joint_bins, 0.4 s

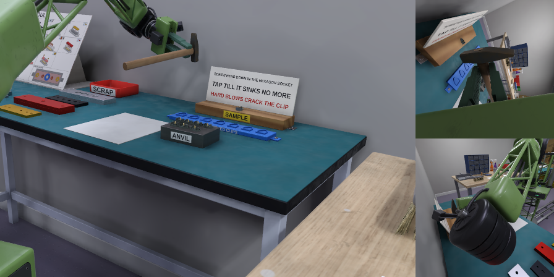R joints -11 64 49 -58 109 38, 1044 -14 185, -33 -88 -34, -20 -28 94, 19. Torso joints 555. Camera -223 -475 338, 91 28 -30, 31 -95 5

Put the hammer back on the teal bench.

128 128 128 128 128 128 0 128
